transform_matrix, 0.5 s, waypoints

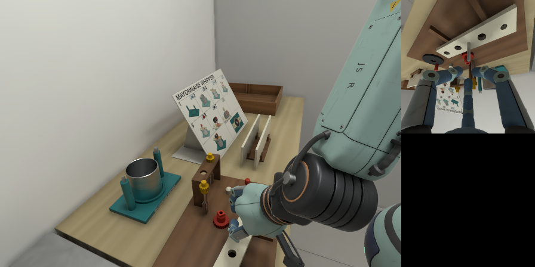R 321 244 114, 55 -26 -79, 72 62 31, 19, tips 0 -20 146, 14 8 145, -14 8 145. Base. Camera 170 538 498, 56 -68 -48, -79 -61 -6
matrix: -0.410 0.724 0.555 0.321 0.742 0.618 -0.259 0.244 -0.531 0.305 -0.791 0.114; gripper: 0.019; thumb: 0.000 -0.020 0.146; index: 0.014 0.008 0.145; middle: -0.014 0.008 0.145
base: 0.000 0.000 0.000

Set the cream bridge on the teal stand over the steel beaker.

matrix: -0.411 0.726 0.552 0.322 0.743 0.617 -0.259 0.244 -0.529 0.303 -0.793 0.108; gripper: 0.026; thumb: 0.000 -0.021 0.147; index: 0.019 0.011 0.147; middle: -0.018 0.010 0.147
